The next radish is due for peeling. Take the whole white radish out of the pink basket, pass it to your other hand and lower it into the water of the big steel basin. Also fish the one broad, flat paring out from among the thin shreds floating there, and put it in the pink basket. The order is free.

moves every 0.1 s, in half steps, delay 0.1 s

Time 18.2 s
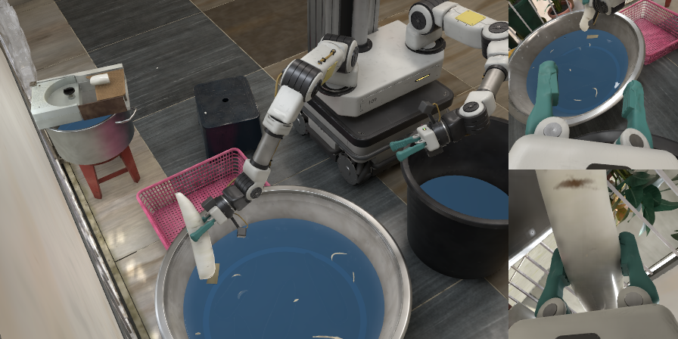C546 R434777460423530444533443424052e512700522 L567734487408534482500546589072e649710567

hold
hold
R503494500501496502500
R507494499505490504500
R512492499509482505500e485486514
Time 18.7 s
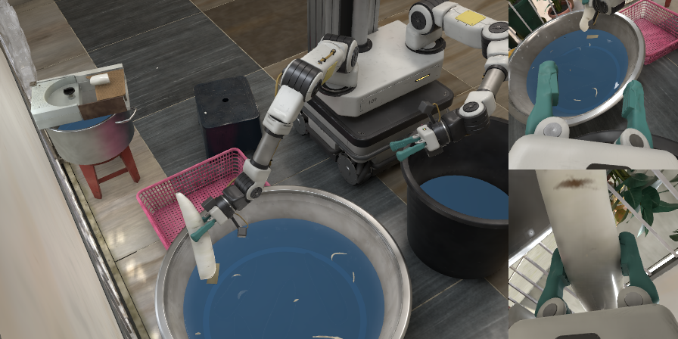C546 R435777460424530443535444424052e512700522 L567734487408534482500546589072e649710567

R519490495512474509500e477482520
R529486492517464515500e474476525
R541484488522454521500e475474527
R557482486526444528500e473472531
R578478483528434536500e476468534
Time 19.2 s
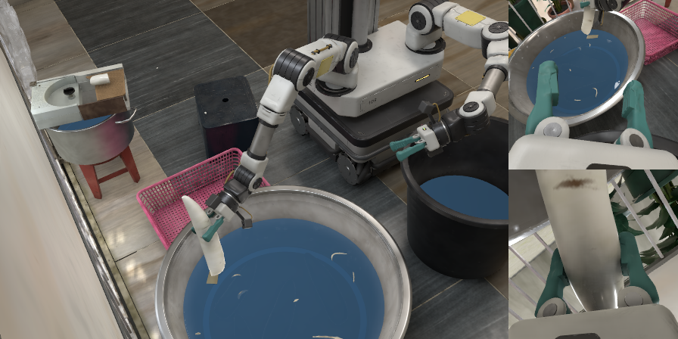C546 R442775458439532427562462431052e507695527 L567734487408534482500546589072e649711567

R599470484527422548500e481464535
R625464489521410560500e484464535
R647460497514402567500e488462537
R664456512503398569500e489462539
R669452529490400566500e489464541
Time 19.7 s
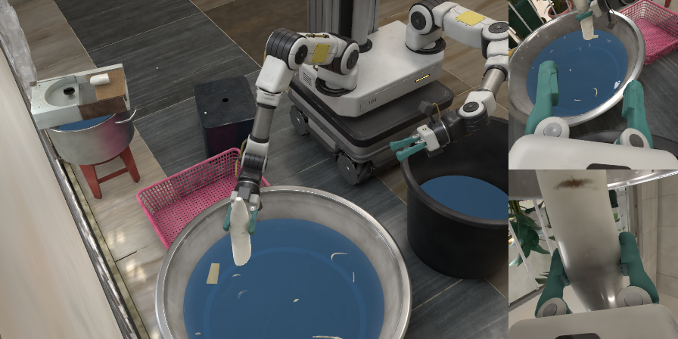C546 R471768456486530406599513490052e504685535 L567734487408534482500546589072e649711567

R661454545483406556500e489470541
R648456557477412546500e491476537
R631460565476422534500e492480532
R613466564477432526500e494484528
R588474558481446517500e494488522
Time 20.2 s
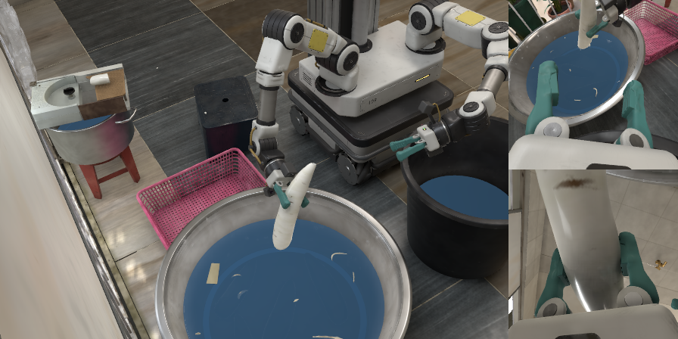C546 R508757468545521413568555549052e502677545 L567734487408534482500546589072e649711567

R565480548486458511500e495492516
R543484535491472507500e496494511
R522492518495484504500
R509494508
hold
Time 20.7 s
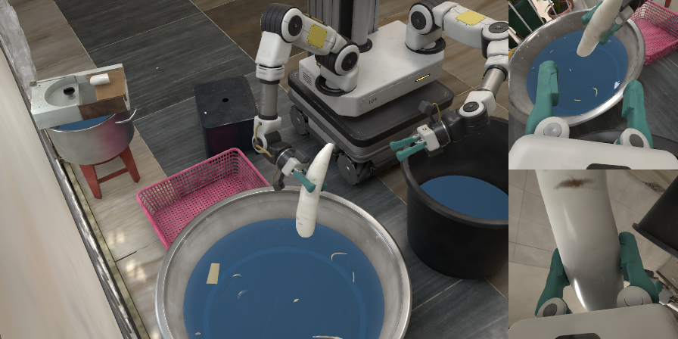C546 R520754477565518427549564560052e501675549 L567734487408534482500546589072e649710567

hold
hold
L483494508493498491500
L467492516485496481500
L452490522480494475500
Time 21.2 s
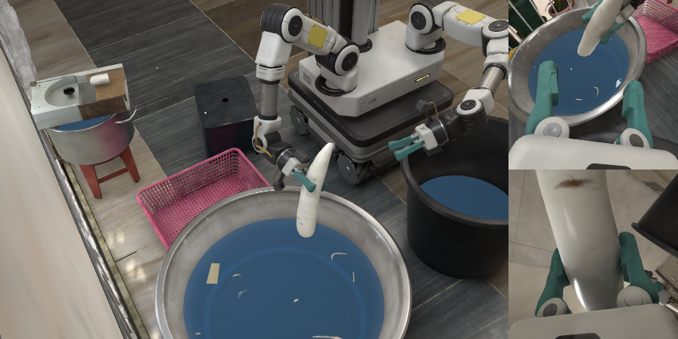C546 R520754477566518427549564560052e501675549 L565734488409537481502549587072e649709568

R501496502498500501500 L450490521479494473500
L449488522478494472500
L449488522477494470500
L449488522477492470500
L449488522478492472500
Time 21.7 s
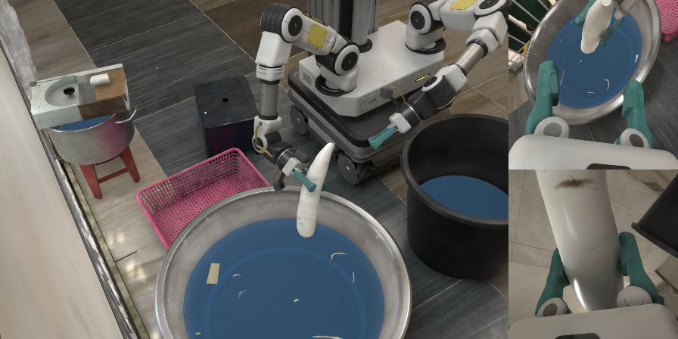C546 R521754477566518427548564559052e501675549 L552732493422553468511563577072e643693570

L450488524478494472500
L450488524478494472500
L450490521478494472500
L451492518478492472500
L453496514478492472500
